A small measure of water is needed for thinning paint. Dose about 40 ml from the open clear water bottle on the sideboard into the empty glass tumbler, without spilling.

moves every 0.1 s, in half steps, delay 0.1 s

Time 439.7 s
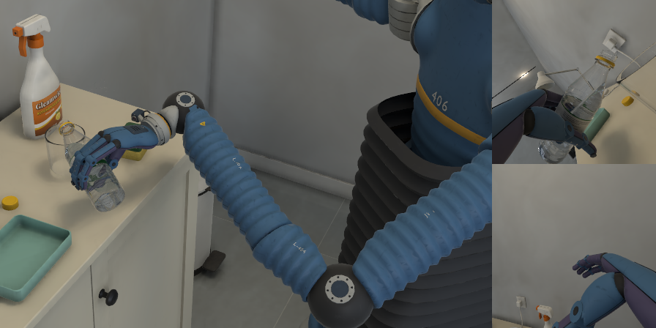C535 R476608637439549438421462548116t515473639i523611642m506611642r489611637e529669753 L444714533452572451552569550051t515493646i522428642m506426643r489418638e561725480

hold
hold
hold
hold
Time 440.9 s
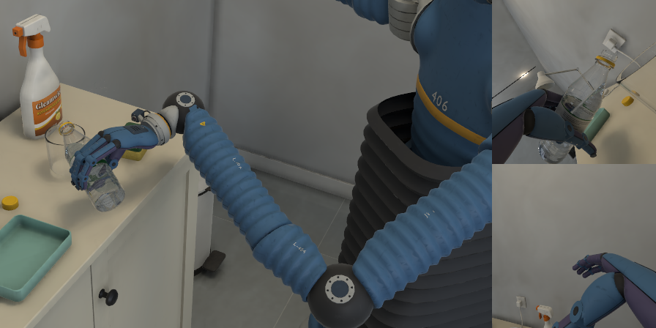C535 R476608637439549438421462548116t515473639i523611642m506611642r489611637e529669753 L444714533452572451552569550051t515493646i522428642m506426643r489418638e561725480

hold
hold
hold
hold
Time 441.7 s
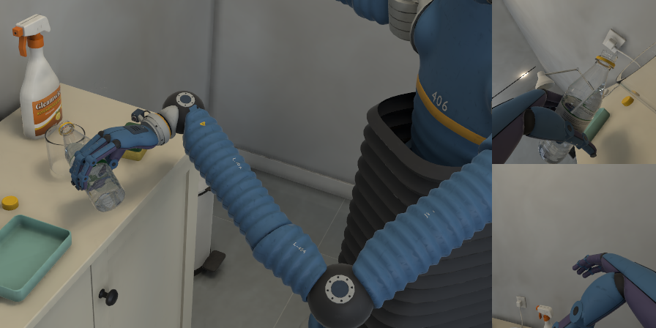C535 R476608637439549438421462548116t515473639i523611642m506611642r489611637e529669753 L444714533452572451552569550051t515493646i522428642m506426643r489418638e561725480

hold
hold
hold
hold
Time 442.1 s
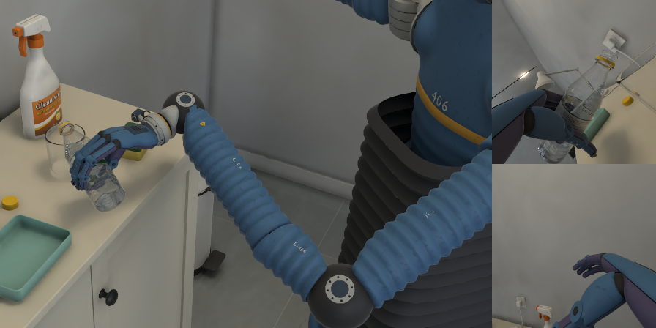C535 R476608637439549438421462548116t515473639i523611642m506611642r489611637e529669753 L444714533452572451552569550050t515493646i522428642m506426643r489418638e561725480

L504492500497500499500
L504488500495500498500
L505484502494500496500
L507482501493500494500
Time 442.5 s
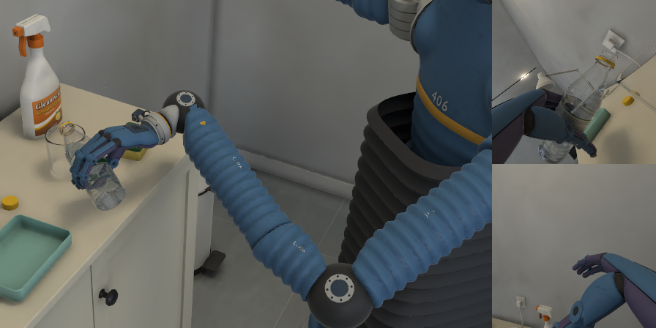C535 R476608637439549438421462548116t515473639i523611642m506611642r489611637e529669753 L444714533452572449553570548050t515493646i522428642m506426643r489418638e561724480

L508482503493500494500
L508484503493500494500
L505486502493500494500
L504484500494500496500
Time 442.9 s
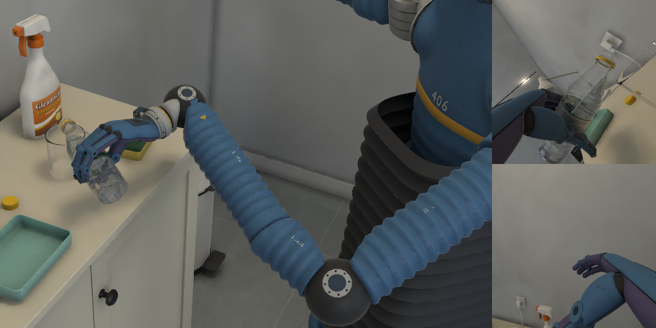C535 R476608637439549438421462548116t515473639i523611642m506611642r489611637e529669753 L445711534455571445556570545050t515493646i522428642m506426643r489418638e559722480

L504486500495500498500
L504488498495500498500
hold
L504492498499500498500
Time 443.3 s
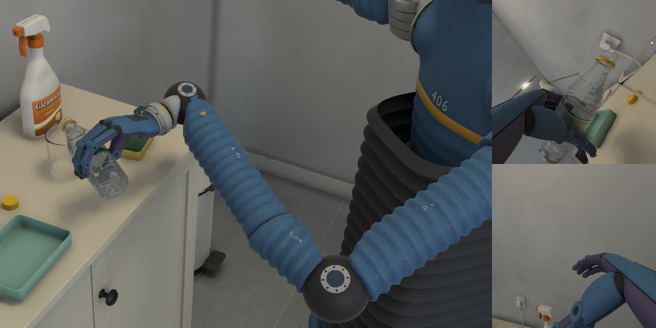C535 R476608637439549438421462548116t515473639i523611642m506611642r489611637e529669753 L446709534457569442558571541050t515493646i522428642m506427643r489418638e558720480

hold
hold
hold
hold
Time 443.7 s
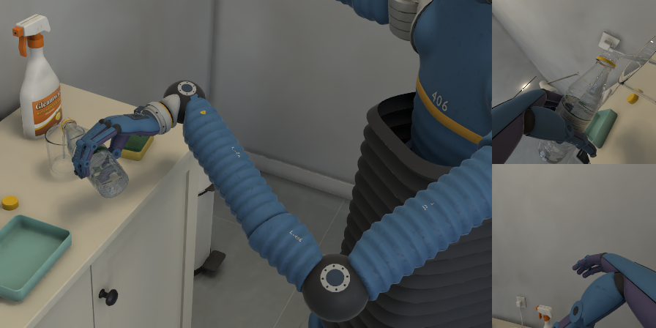C535 R476608637439549438421462548116t515473639i523611642m506611642r489611637e529669753 L446709534457569442558570541050t515493646i522428642m506427643r489418638e558719480

hold
hold
hold
hold
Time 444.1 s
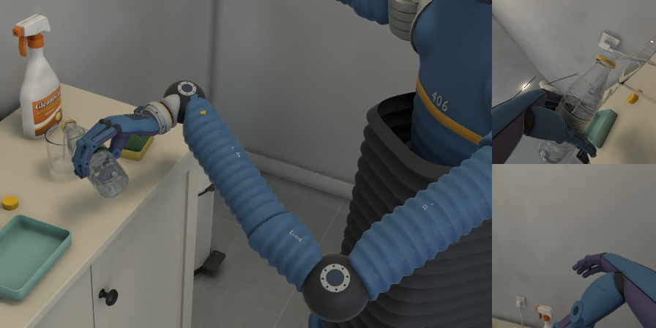C535 R476608637439549438421462548116t515473639i523611642m506611642r489611637e529669753 L446709534457569442558570541050t515493646i522428642m506427643r489418638e558719480

hold
hold
hold
hold
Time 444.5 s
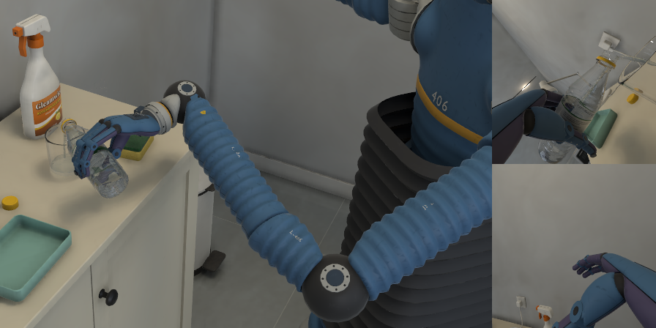C535 R476608637439549438421462548116t515473639i523611642m506611642r489611637e529669753 L446709534457569442558570541050t515493646i522428642m506427643r489418638e558719480

hold
hold
hold
hold
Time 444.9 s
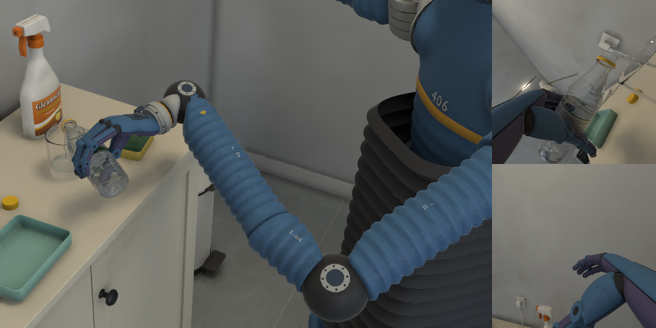C535 R476608637439549438421462548116t515473639i523611642m506611642r489611637e529669753 L446709534457569442558570541050t515493646i522428642m506427643r489418638e558719480

hold
hold
hold
hold
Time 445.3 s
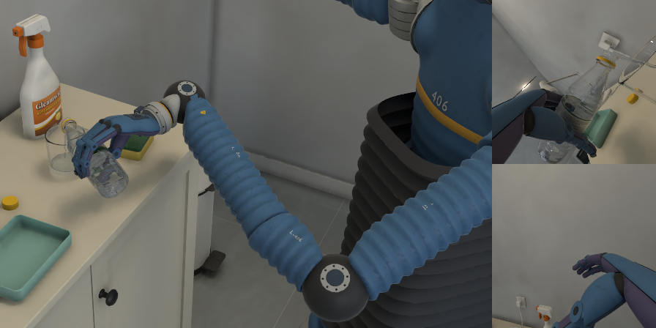C535 R476608637439549438421462548116t515473639i523611642m506611642r489611637e529669753 L446709534457569442558570541050t515493646i522428642m506427643r489418638e558719480

hold
hold
hold
hold
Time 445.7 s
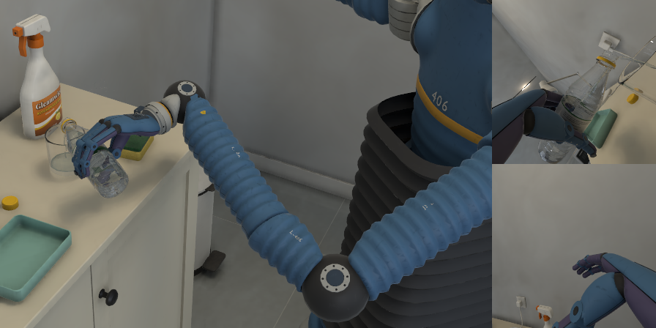C535 R476608637439549438421462548116t515473639i523611642m506611642r489611637e529669753 L446709534457569442558570541050t515493646i522428642m506427643r489418638e558719480

hold
hold
hold
hold
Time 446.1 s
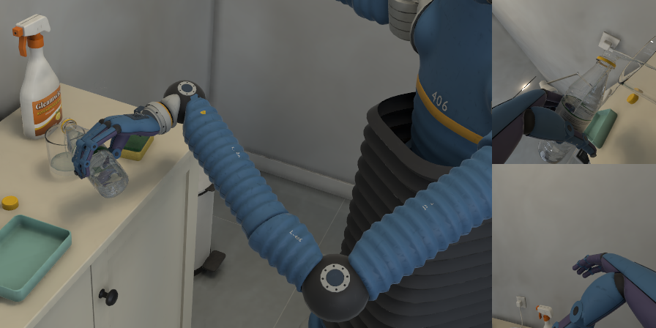C535 R476608637439549438421462548116t515473639i523611642m506611642r489611637e529669753 L446709534457569442558570541050t515493646i522428642m506427643r489418638e558719480

hold
hold
L503500501503500503500e499502503
L503506501507500506500
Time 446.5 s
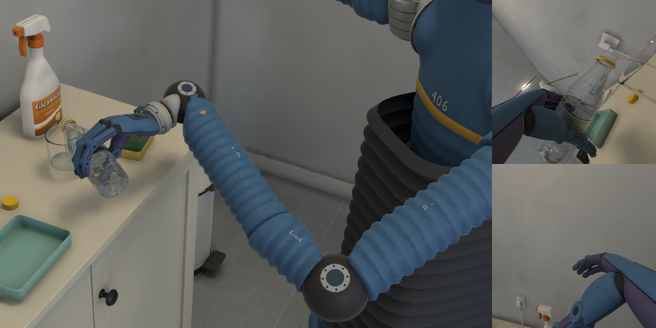C535 R476608637439549438421462548116t515473639i523611642m506611642r489611637e529669753 L446709534457569442558570541050t515493646i522428642m506427643r489418638e558719480

L502508499510500507500
L502510499512500508500
L501510502512500508500
L501508502510500507500
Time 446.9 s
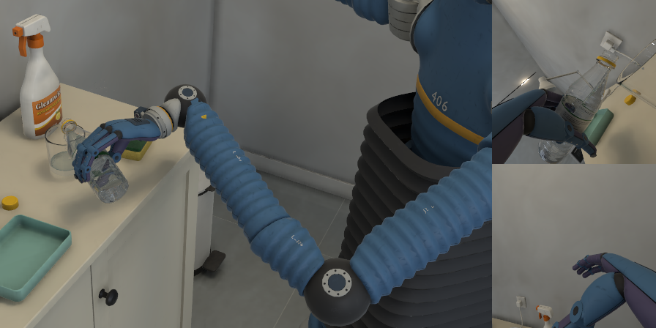C535 R476608637439549438421462548116t515473639i523611642m506611642r489611637e528669753 L446712534454571447555570546050t515493646i522428642m506427643r489418638e559722480

L501504502506500504500
L503502501505500502500
hold
hold
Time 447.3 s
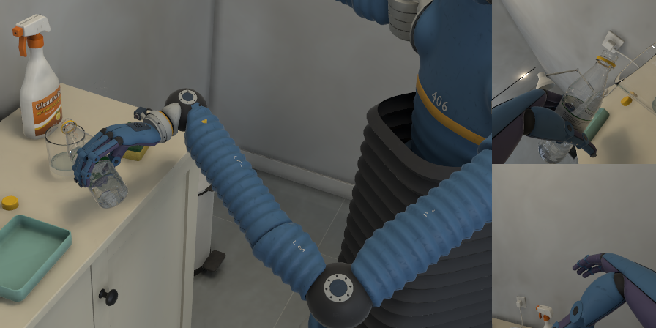C535 R476608637439549438421462548116t515473639i523611642m506611642r489611637e528669753 L445714535452572451553569550050t515493646i522428642m506427643r489418638e561725481

hold
hold
hold
hold
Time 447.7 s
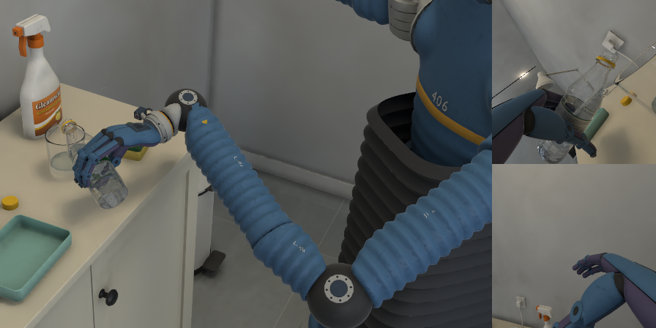C535 R476608637439549438421462548116t515473639i523611642m506611642r489611637e528669753 L445714535452572451553569550050t515493646i522428642m506427643r489418638e561725481

hold
hold
hold
hold
